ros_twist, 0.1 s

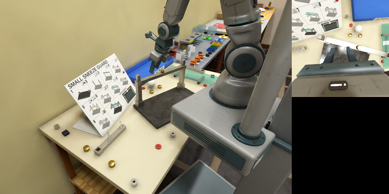R 444 61 239, 40 -1 -92, 26 -96 12, 40. Base. Camera -186 611 630, 65 -51 -56, -63 -78 -2

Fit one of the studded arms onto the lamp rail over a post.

twist: {linear: {x: -0.046, y: 0.205, z: -0.024}, angular: {x: -0.29, y: 0.25, z: 0.88}}
gripper: {position: 0.040}
cmd_vel: {linear: {x: 0.000, y: 0.000}, angular: {z: 0.00}}
